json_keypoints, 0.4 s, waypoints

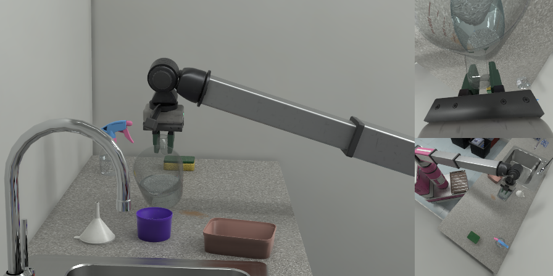R 774 -804 178, -10 -10 -99, 68 -73 0, 22. Camera 1854 464 601, -68 -70 -23, -72 69 3
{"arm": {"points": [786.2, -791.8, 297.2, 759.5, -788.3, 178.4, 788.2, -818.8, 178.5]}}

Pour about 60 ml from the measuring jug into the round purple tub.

{"arm": {"points": [775.5, -802.4, 292.9, 762.5, -800.6, 173.2, 776.4, -815.5, 173.2]}}
